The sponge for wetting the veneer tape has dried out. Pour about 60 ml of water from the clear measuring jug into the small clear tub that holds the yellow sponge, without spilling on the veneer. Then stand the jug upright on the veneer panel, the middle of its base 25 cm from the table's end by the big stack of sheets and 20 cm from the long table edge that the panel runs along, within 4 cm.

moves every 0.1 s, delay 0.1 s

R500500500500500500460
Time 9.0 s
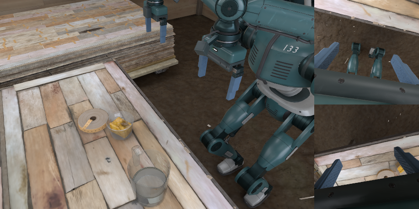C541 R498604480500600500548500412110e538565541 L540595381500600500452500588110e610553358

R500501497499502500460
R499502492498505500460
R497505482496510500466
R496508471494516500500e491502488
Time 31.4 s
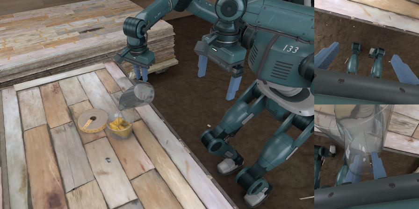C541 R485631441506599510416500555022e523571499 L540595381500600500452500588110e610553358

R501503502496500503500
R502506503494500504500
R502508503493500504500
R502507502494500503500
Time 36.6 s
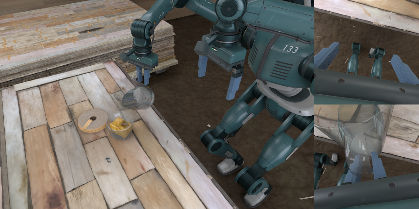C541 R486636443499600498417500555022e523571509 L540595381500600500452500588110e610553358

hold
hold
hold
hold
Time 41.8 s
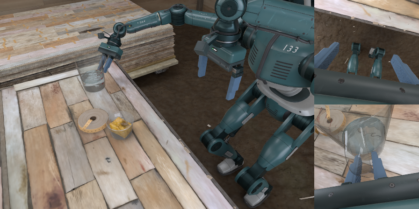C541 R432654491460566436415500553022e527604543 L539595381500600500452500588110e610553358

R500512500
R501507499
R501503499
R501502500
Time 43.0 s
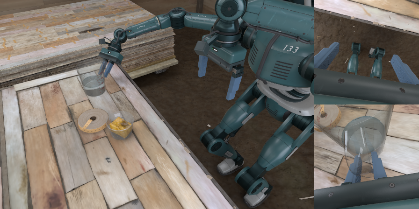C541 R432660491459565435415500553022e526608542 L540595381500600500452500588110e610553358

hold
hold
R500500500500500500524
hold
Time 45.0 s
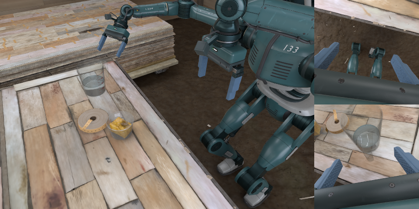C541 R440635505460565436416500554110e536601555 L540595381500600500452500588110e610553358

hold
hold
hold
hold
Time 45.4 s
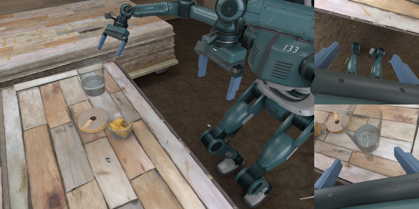C541 R440635505460565436416500553110e536600555 L540595381500600500452500588110e610553358

hold
hold
R500501500
hold
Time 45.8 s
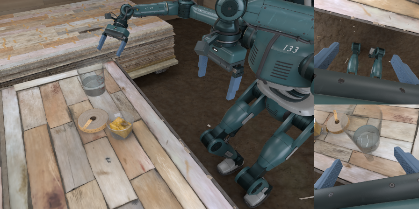C541 R440635505460565436416500553110e536601555 L540595381500600500452500588110e610553358

hold
hold
hold
hold
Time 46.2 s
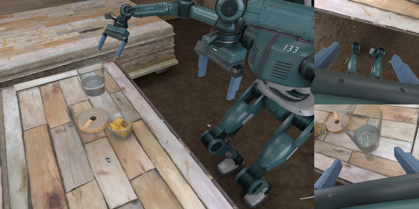C541 R440635505460565436415500553110e536601555 L540595381500600500452500588110e610553358

hold
hold
hold
hold
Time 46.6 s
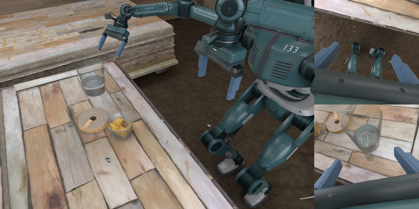C541 R440635505460565436416500553110e536601555 L540595381500600500452500588110e610553358

hold
hold
hold
hold
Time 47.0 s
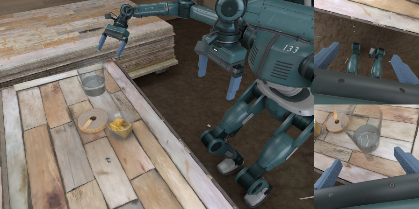C541 R440635505460565436416500553110e536601555 L540595381500600500452500588110e610553358

hold
hold
hold
hold
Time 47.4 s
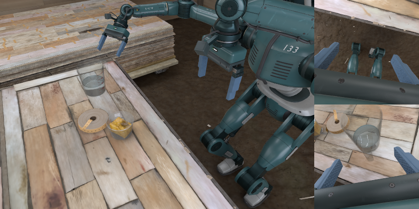C541 R440635505460565436416500553110e536601555 L540595381500600500452500588110e610553358

hold
hold
hold
hold
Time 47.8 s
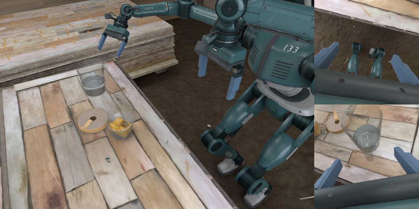C541 R440635505460565436416500553110e536601555 L540595381500600500452500588110e610553358

hold
hold
hold
hold
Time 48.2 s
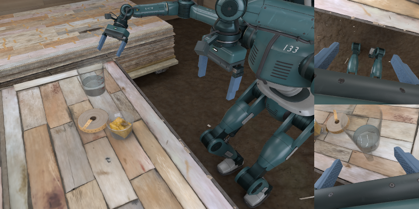C541 R440635505460565436416500553110e536601555 L540595381500600500452500588110e610553358

hold
hold
hold
hold
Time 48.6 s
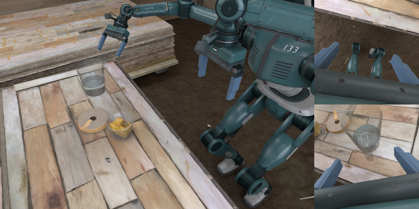C541 R440635505460565436416500553110e536601555 L540595381500600500452500588110e610553358

hold
hold
hold
hold
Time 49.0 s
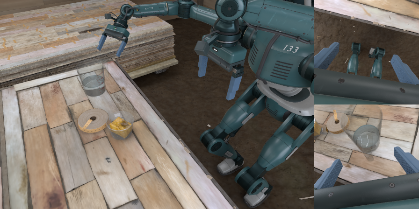C541 R440635505460565436416500553110e536601555 L540595381500600500452500588110e610553358

hold
hold
hold
hold
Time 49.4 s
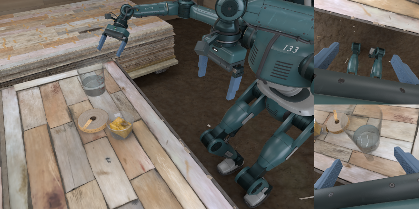C541 R440635505460565436416500553110e536601555 L540595381500600500452500588110e610553358

hold
hold
hold
hold
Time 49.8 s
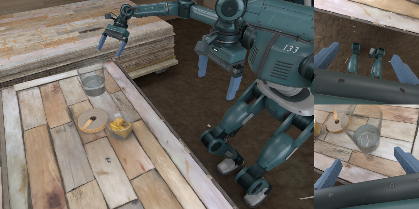C541 R440635505460565436416500553110e536601555 L540595381500600500452500588110e610553358

hold
hold
hold
hold
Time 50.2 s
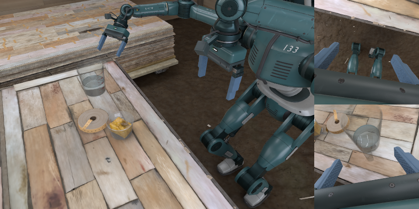C541 R440635505460565436416500553110e536601555 L540595381500600500452500588110e610553358

hold
hold
hold
hold
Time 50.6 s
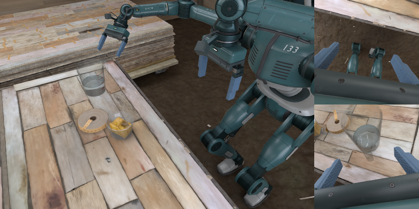C541 R440635505460565436416500553110e536601555 L540595381500600500452500588110e610553358

hold
hold
hold
hold
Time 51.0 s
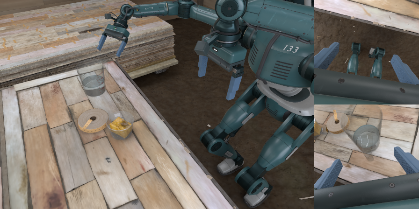C541 R440635505460565436416500553110e536601555 L540595381500600500452500588110e610553358

done
